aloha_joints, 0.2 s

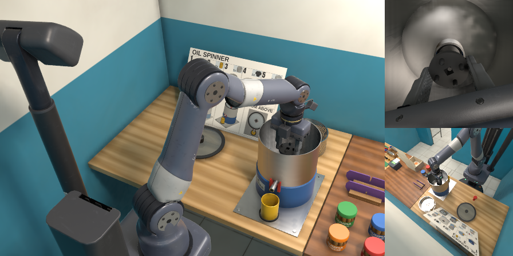R joints 27 32 79 0 69 -15, 478 -212 179, -1 0 -100, -19 -98 0, 54. Torso joints 474. Base. Camera -459 -487 1065, 64 43 -63, 51 -86 -7
[0.467, 0.563, 1.379, -0.006, 1.212, -0.270, 0.49, 0.474, 0.000, 0.000, 0.000]

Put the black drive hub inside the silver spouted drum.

[0.467, 0.568, 1.388, -0.006, 1.197, -0.269, 0.40, 0.474, 0.000, 0.000, 0.000]
